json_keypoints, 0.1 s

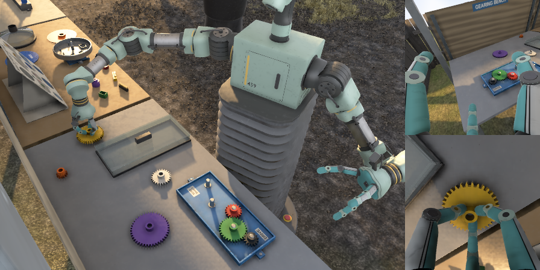R 450 -606 44, 1 0 -100, -3 -100 0, 20, tips 0 -21 145, 12 6 144, -17 11 145. L 407 378 276, 76 -61 -21, -54 -79 30, 142, tips 0 82 147, 71 -41 147, -71 -41 147. Base. Camera 1110 375 1042, -62 -39 -68, -55 84 2
{"right": {"points": [448.8, -606.2, 163.9, 451.0, -586.2, 43.9, 449.8, -626.6, 43.9], "thumb": [0.0, -20.6, 145.2], "index": [12.0, 6.2, 144.1], "middle": [-17.3, 10.8, 145.2]}, "left": {"points": [315.4, 450.5, 301.4, 363.4, 313.8, 300.2, 451.0, 441.2, 251.3], "thumb": [0.0, 82.0, 146.6], "index": [71.1, -41.0, 146.5], "middle": [-71.1, -41.0, 146.5]}, "base": [0.0, 0.0, 0.000]}

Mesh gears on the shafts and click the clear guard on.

{"right": {"points": [435.2, -566.0, 212.5, 449.9, -565.1, 92.7, 449.5, -590.5, 95.2], "thumb": [0.0, -6.1, 137.6], "index": [-6.5, -2.2, 132.7], "middle": [2.2, -2.2, 132.7]}, "left": {"points": [315.1, 450.9, 301.3, 363.0, 314.2, 300.2, 450.6, 441.5, 251.2]}, "base": [0.1, 0.1, 0.000]}
